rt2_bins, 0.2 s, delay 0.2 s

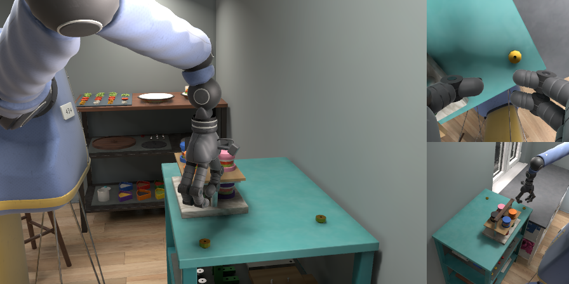R 523 -316 106, 0 2 -100, -52 -86 -2, 35, tips 0 -29 159, 15 28 160, -15 28 160. Base. Camera 454 -1282 530, 9 96 -27, 100 -9 0

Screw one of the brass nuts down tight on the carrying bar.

0 127 120 116 126 128 136 197 128 128 128 128 128 128 128 128 128 128 128 128
